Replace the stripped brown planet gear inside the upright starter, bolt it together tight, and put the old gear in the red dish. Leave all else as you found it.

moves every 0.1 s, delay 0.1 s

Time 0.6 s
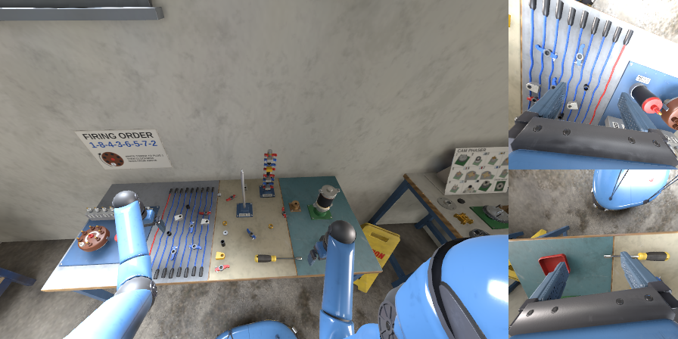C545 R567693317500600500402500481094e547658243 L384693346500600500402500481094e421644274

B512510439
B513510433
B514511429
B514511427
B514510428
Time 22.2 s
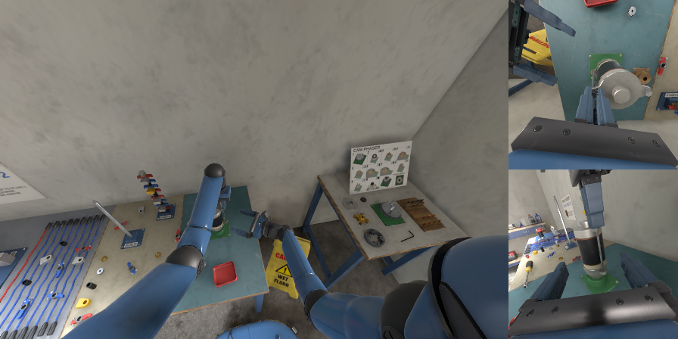C545 R477695362406509533533500594094e546656271 L461684372500600500400500492009e451634293

L500500499500442500500
L500500499500441500500
L500500499500441500500
L500500499500442500500
L500500499500442500500
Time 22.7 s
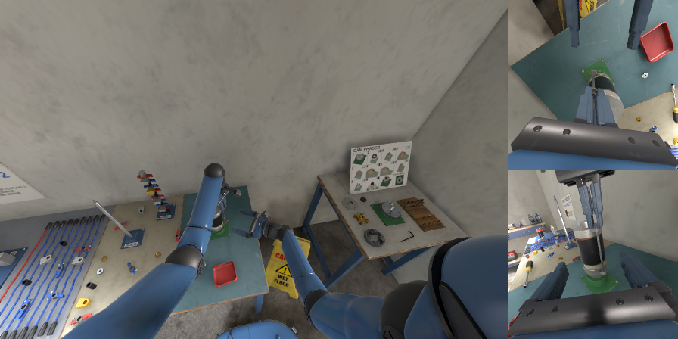C545 R477695362406509533533500594094e546656271 L461684372500600500464500407009e451634293

L500500499500442500500
L500500499500442500500
L500500499500442500500
L500500499500442500500
L500500500500446500512
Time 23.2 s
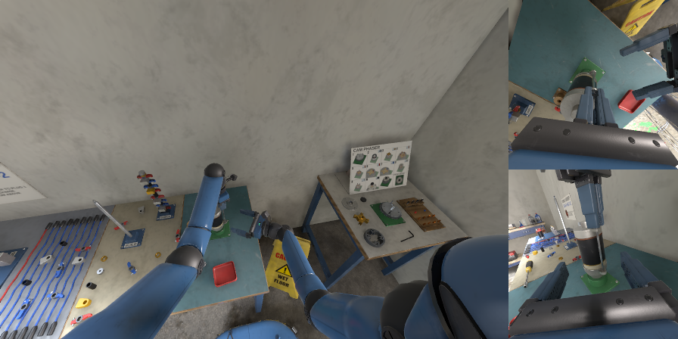C545 R477695362406509533533500594094e546656271 L461684372500600500567500426009e451635293

L500500500500466500500
hold
hold
L500499500500500500500
hold
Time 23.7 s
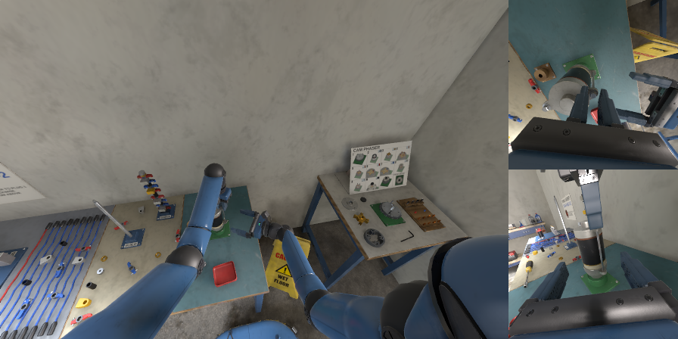C545 R477695362406509533533500594094e546656271 L461684372500600500595500469021e451634293

L500499500500504500500
L500500500500524500500
L500500500500546500500
L500499500500555500500
L500499500500556500500
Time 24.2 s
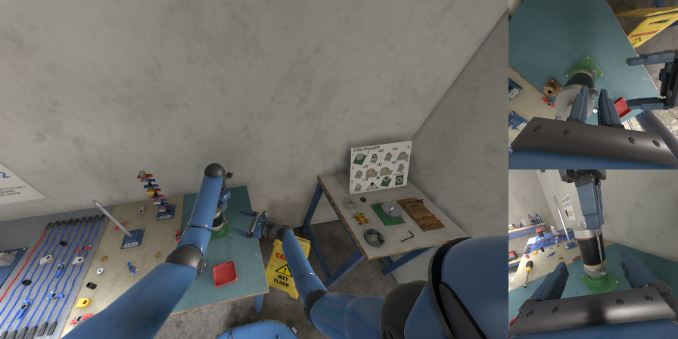C545 R477695362406509533533500594094e546656271 L461684372500600500571500429021e451634293

L500500500500557500500
L500500499500557499500
L500500499500557499500
L500500500500557500500
L500500500500557500500
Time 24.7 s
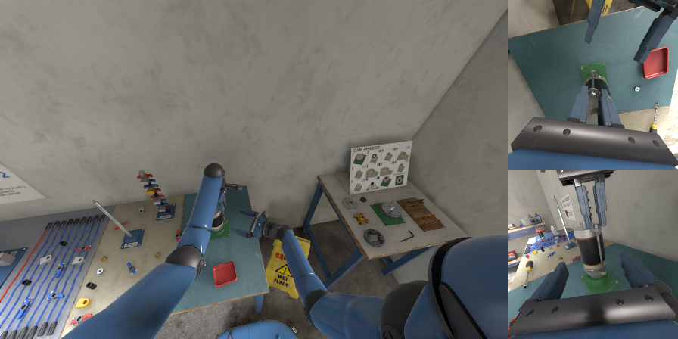C545 R477695362406509533533500594094e546656271 L461684372500600500471500404021e451635293

L501499500500557500500
L500499500500557500500
L500499500500557500500
L500500499500556500500
L500500499500556500500
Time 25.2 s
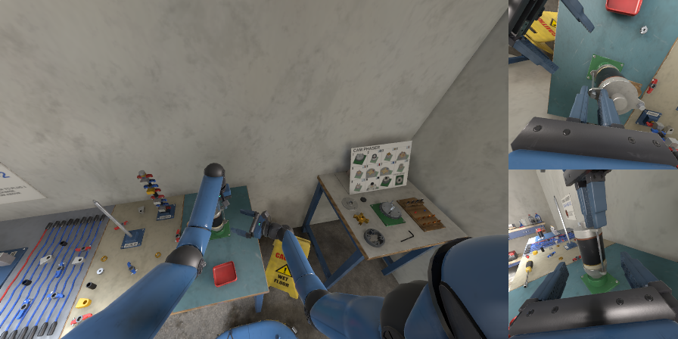C545 R477695362406509533533500594094e546656271 L461684372500600500402500481021e451634293

L500500500500557500500
L500500500500557500500
L500500500500557500500
L500499500500557500500
L500499500500557500500
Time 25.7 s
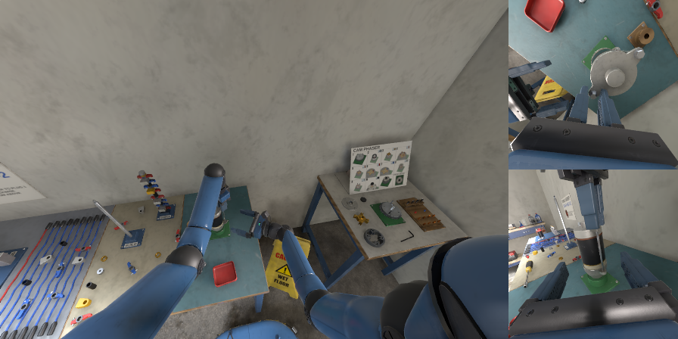C545 R477695362406509533533500594094e546656271 L461684372500600500437500578021e451634293

L500500499500557500500
L500500499500556500500
L500500500500557500500
L500499500500557500500
L500499500500553500479
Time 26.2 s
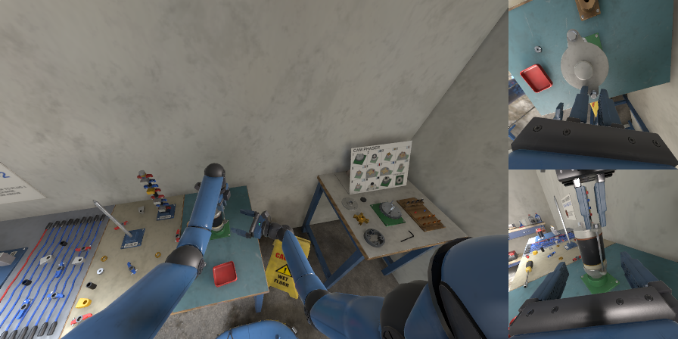C545 R477695362406509533533500594094e546656271 L461684372500600500540500592021e451634293

L500500500500534500500
L500500500500514500500
L500499500500504500500
hold
L500500499
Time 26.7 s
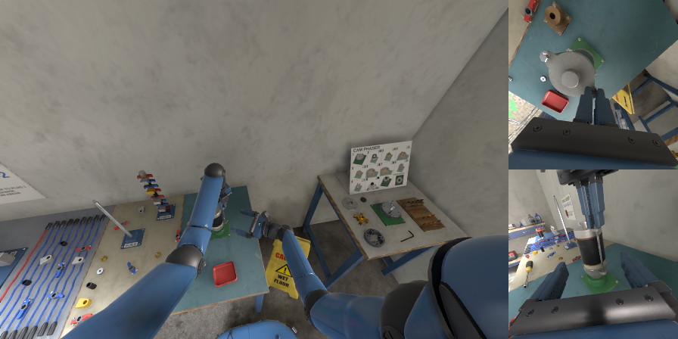C545 R477695362406509533533500594094e546656271 L461684372500600500575500566010e451634293

hold
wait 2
L500500499500476500500
L500500499500451500500
L500500499500443500500
L500500499500443500500
